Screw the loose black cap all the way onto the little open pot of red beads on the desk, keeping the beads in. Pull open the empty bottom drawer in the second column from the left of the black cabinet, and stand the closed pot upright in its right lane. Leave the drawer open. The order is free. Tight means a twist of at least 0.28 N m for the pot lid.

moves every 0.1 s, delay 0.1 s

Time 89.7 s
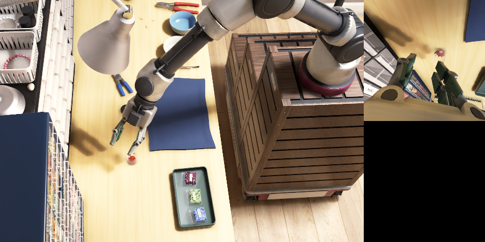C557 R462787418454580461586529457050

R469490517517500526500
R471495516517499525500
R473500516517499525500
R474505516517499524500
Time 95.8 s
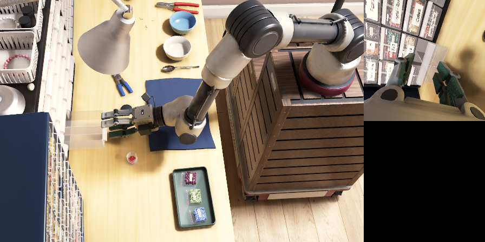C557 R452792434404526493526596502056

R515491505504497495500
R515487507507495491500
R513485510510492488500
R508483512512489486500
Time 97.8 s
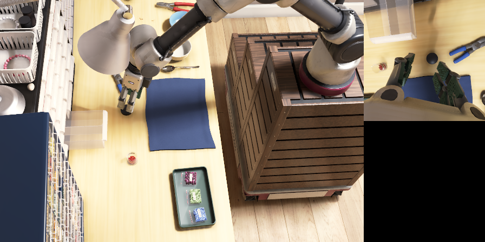C557 R466789458485599492524511597056

R504512508507488489500
R502506504504493493500
R501502502
hold
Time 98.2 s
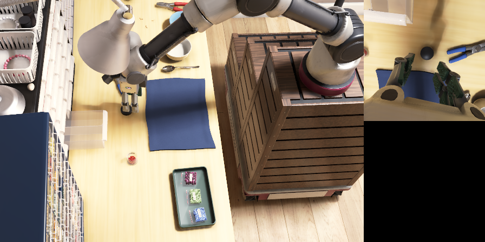C557 R467793460500600500509500600056

hold
hold
hold
R497504501
R492510501
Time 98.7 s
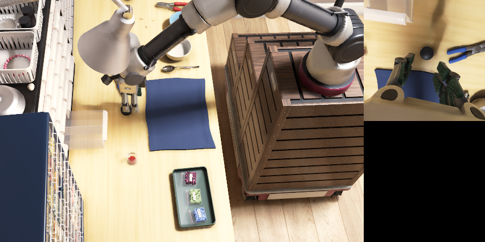C557 R467794460500600500509500600056

R488519502500501500500
R487523502
R491524502
R496520502
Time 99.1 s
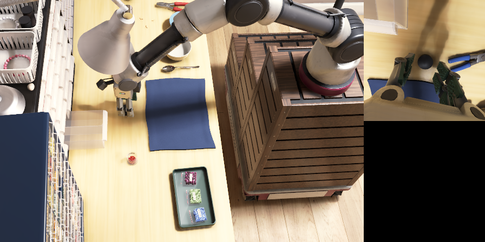C557 R462803461501600500510500600056

R500513502
R501507501
hold
hold
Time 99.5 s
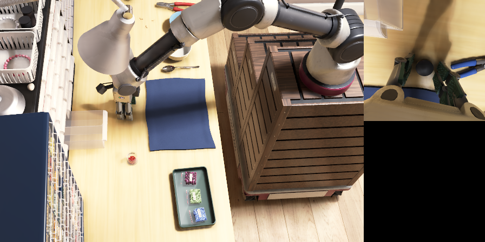C557 R461806461500600500510500600057

hold
R500498501
R500494501
R500493501
hold
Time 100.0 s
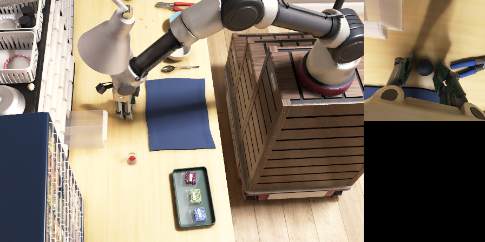C557 R461805461500600500510500600056

hold
R501498501
hold
R501498501500500500460
R501498501500500500460
R501498501500500500460
hold
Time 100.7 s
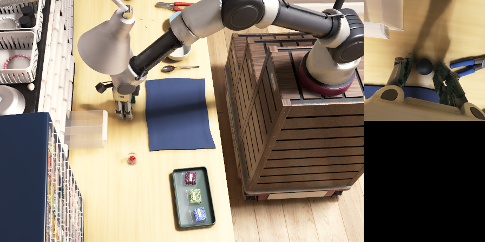C557 R461805461500600500510500599046

R501498501499500500460
R501499501499500500490
R500496501500500501490
R500491501500500501490
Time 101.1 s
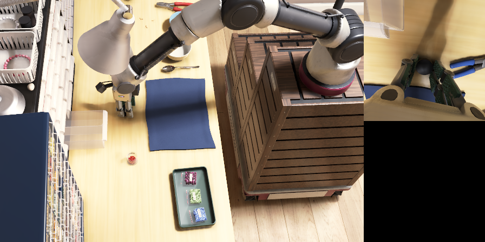C557 R461805461500600500510500600038

R501484499500500500500
R502476497500499500500
R505474488500497500500
R509477476500494500500
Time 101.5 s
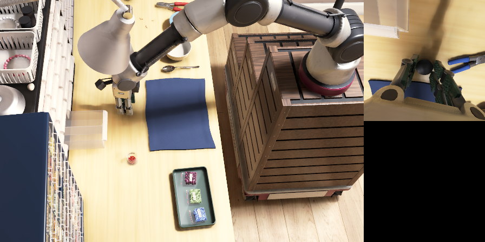C557 R462797459499600500508500600038

R514484463500491499500
R517489454500489500500
R519491448500488500500
R520493446500487500500
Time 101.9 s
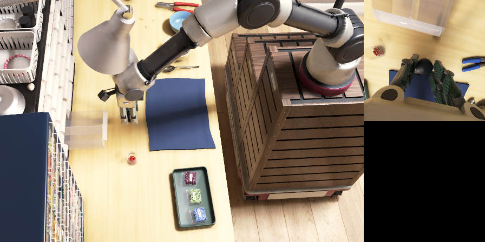C557 R467793441500600501494499600038

R520492447499487499500
R519493449499488500500
R515493457499490500500
R511495470499493500500
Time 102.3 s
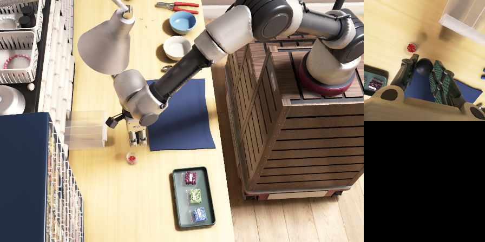C557 R474791421500600501478499597038

R507496484499496500500
hold
hold
hold
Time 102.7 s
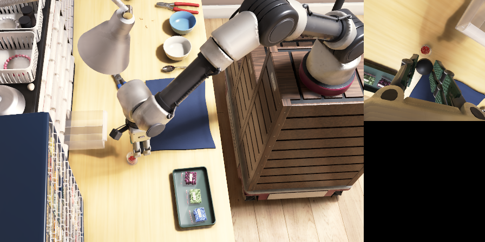C557 R476790416500600500474500597038

R500498501
R500499500500500501500
R499502498502500507500
R498504496504500515500
R498505495506500520500
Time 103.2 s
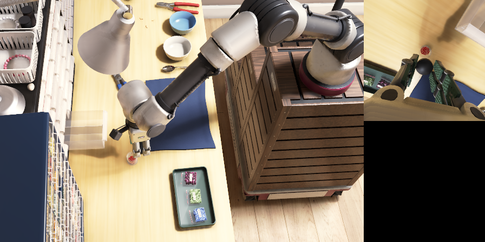C557 R475791415494600502474497597038

R498505494506500522500
R497504493505500521500
R498505493504499520500
R500505494502499514500
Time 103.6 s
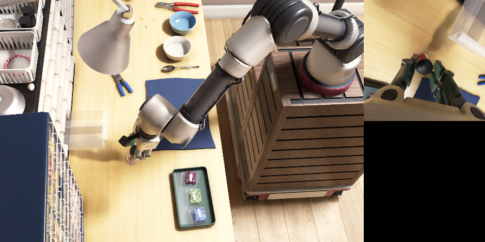C557 R473793413468594510478482596038

R501506497
R498503501
R496501502
R495498501
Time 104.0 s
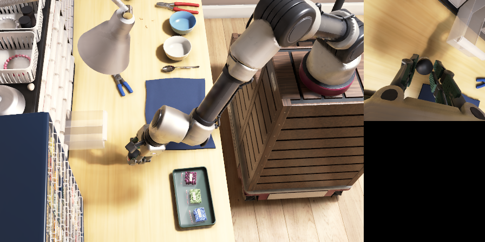C557 R473796412459591511479479595038

R495498500
R495498502
R496498504500500499500
R495498505499500494500
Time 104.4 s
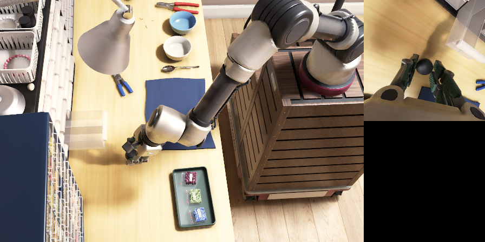C557 R470796412459591511479479595038

R495499504497500487500
R495500502495500481500
R496500501495500479500
R497501500494500479500
